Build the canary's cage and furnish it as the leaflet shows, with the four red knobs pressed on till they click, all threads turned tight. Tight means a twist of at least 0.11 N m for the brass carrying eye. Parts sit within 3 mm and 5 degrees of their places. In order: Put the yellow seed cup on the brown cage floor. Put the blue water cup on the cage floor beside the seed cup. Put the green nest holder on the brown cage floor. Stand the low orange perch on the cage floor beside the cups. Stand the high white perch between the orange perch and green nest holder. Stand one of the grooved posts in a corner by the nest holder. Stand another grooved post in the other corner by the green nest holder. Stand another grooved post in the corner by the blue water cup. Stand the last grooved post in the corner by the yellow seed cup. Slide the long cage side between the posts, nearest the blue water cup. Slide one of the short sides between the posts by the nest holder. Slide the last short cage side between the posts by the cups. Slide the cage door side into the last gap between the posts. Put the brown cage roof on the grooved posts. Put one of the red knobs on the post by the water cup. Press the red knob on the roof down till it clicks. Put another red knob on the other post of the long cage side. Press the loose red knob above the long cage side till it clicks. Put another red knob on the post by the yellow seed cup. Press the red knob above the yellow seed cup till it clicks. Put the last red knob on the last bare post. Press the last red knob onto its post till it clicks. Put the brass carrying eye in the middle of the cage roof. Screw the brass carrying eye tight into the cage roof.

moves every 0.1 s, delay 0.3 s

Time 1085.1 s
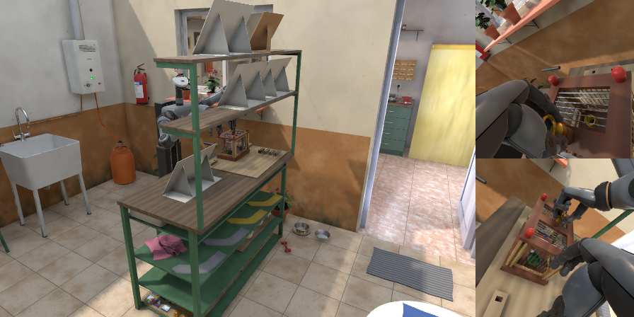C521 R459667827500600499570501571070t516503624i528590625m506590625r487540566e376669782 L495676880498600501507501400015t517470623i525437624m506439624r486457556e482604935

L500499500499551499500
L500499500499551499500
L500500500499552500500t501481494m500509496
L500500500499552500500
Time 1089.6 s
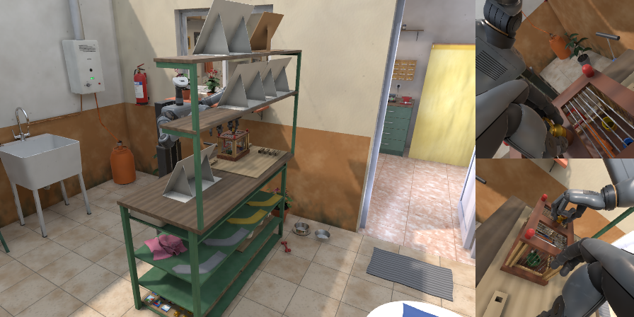C521 R459667828500600499570501571070t516503624i527590625m506590625r487540566e376669782 L495676881499600500572501431016t517472623i525440624m506439624r487459560e483607937

L500500499500550500500r500499499
L499500499501549500500i499509497r500499499
L499500499500550499500r500499499e492487514
L499500499500550499500
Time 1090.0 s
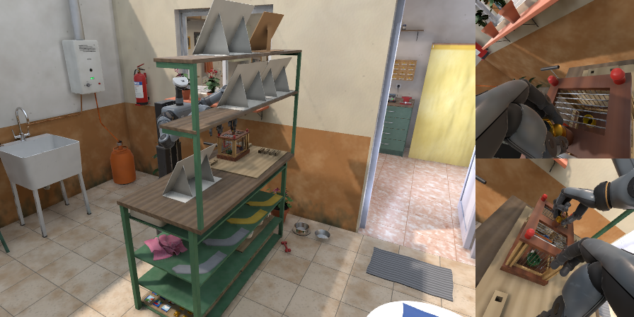C521 R459667827500600499570501571070t516503624i527590625m506590625r487540566e376669782 L495676880500600500508500400015t517472623i525440624m506439624r487458557e481602936

L499500500500550500500
L499500500500549500500
L499500500500549500500e493499541
L499500501500550500500
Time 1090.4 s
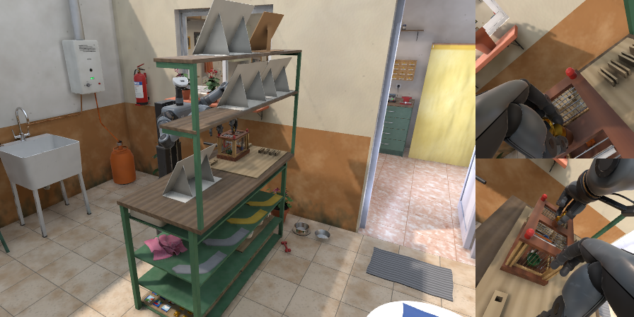C521 R459667827500600499570501571070t516503624i527590625m506590625r487540566e376669782 L495676880500600500437500422015t517471623i525440624m506439624r486457556e478598944

L499500501499550500500
L499500501499550500500
L499500501500550500500e486521551
L499500501500549501500
